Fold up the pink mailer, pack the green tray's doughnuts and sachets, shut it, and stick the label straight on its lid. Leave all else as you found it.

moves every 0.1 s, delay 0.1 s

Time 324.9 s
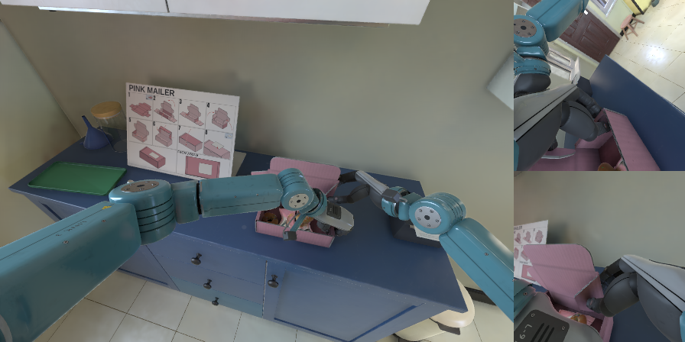C544 R550611341425564518519494598031t515524624i521569625m504570625e609591241 L549630324514596524402509520003t516463624i521446625m509444625e451577303 E510544

R518500498t500497500i500503500m500502500
R520500499t500502500i500499500
R514500500m500498500
R505500500i500498500 Lt507462479i498526486m496515492
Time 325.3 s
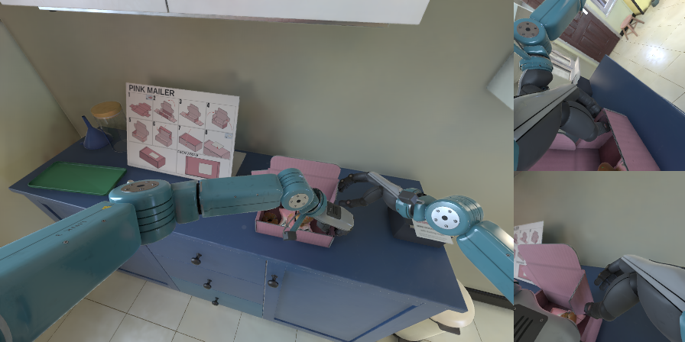C544 R558611340425564518519494598035t515522624i521572625m504572625e612588239 L549630324514596524402509520003t516463624i521446625m509444625e451577303 E510544

hold
hold
Rt500502500i500499500m500498500 L499505501t506470486i498520490m501511495
Rt500504500i500496500m500495500 L499503501t503489496i500507497m502504498
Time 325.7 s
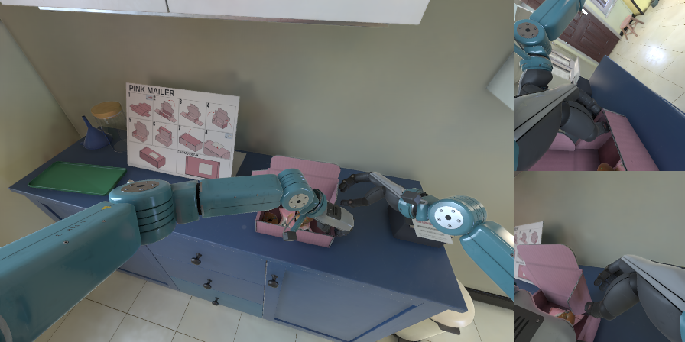C544 R558611340425564518519494598034t515522624i521571625m504571625e612588239 L549630324514596524402509520003t515463624i522446625m503444625e451577303 E510544

Rt500504500 L500502501t501500500i499499500m501500500
Rt500504500i500496500 L500500500t500501500i499499500m501499500
Rt501509498i500496499m500498499 L500499500t500501500i499498500m501498500
Rt500501500i500499500m500499500 L499495500t500501500i500498500m501498500
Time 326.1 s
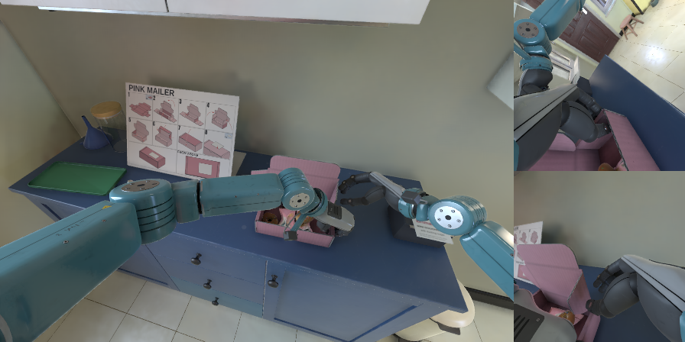C544 R558611340425564518519494598023t516528624i521566625m504566625e612588238 L549629324513596524402508520008t515466624i521443625m505442625e451576303 E510544

Rt500508498i500495499m500497499 L498482497t500505500i500494500m500494500
R501500499501499499500t501517495i500489497m500494498 L494471496500500499500t500511500i500489500m499489500e488487509
R503501491507492494500t499497501i500501501m500501501 L480473501500501492500t500511500i500488500m499489500e467493507
R505501483514485488500 L465481507499503484500
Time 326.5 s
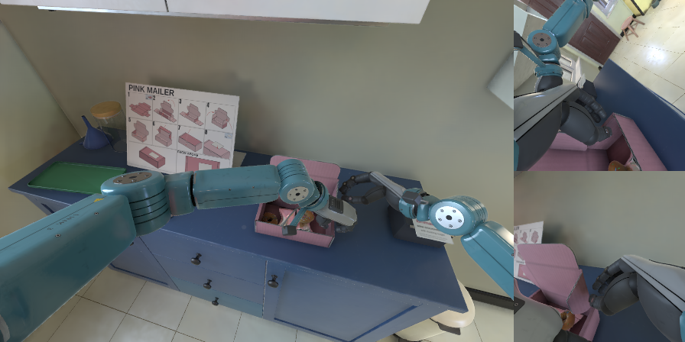C544 R558611338427566517514490598007t516539621i521559623m504562624e613587237 L545620323518596524403513520027t515475624i521433625m504432625e444573305 E510544

R505501478518481485500t499488503 L455490512498504478500
R505501477518480485500 L452496514498503476500t500501500
R506501478518480485500 L448500516499501484500
R506501478518480485500 L444501516500501493500
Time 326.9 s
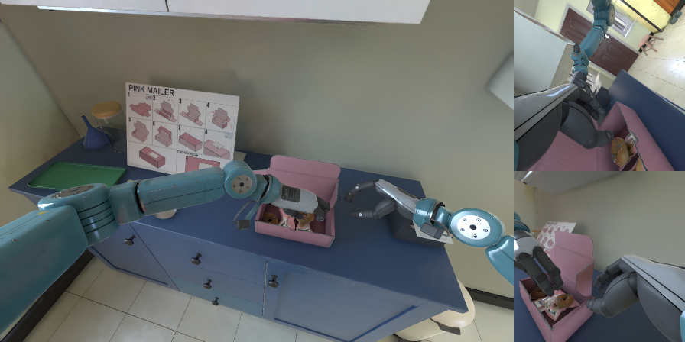C544 R561612328440578517477462590023t515527624i521566626m504566626e618584230 L524616329546586521412541524034t515478624i521429625m504429625e419579299 E510544

R506501477518480484500 L442502515
R503502478518480484500 L442503514
R493503486518480484500 L443503514
R481505494517480485500 L446502514498498500500e471493485
